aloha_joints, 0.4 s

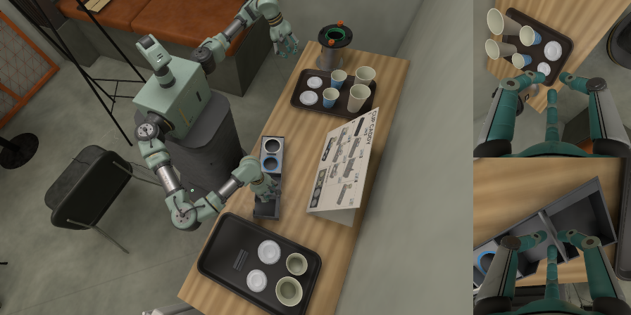R joints 83 39 -83 109 -141 106 -15, 525 -168 69, 23 3 -97, -62 -77 -17, 20, tips 0 -18 147, 15 9 147, -16 9 146. L joints 91 80 -49 124 -135 137 -129, 382 416 292, 41 0 -91, -45 -87 -20, 27, tips 0 22 147, 19 -11 146, -19 -11 146. Torso joints 296. Base. Camera 706 -468 1130, -32 33 -89, 88 45 -15
[1.596, 1.404, -0.854, 2.160, -2.351, 2.398, -2.246, 0.19, 0.000, 0.022, 0.147, 0.019, -0.011, 0.146, -0.019, -0.011, 0.146, 1.441, 0.685, -1.457, 1.904, -2.454, 1.844, -0.255, 0.14, 0.000, -0.018, 0.147, 0.015, 0.009, 0.147, -0.016, 0.009, 0.146, 0.296, 0.000, 0.000, 0.000]

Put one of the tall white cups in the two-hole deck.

[1.597, 1.403, -0.855, 2.161, -2.352, 2.399, -2.246, 0.19, 0.000, 0.022, 0.147, 0.019, -0.011, 0.146, -0.019, -0.011, 0.146, 1.539, 0.728, -1.444, 1.853, -2.392, 1.868, -0.367, 0.21, 0.000, -0.023, 0.147, 0.019, 0.011, 0.147, -0.020, 0.011, 0.146, 0.296, 0.000, 0.000, 0.000]
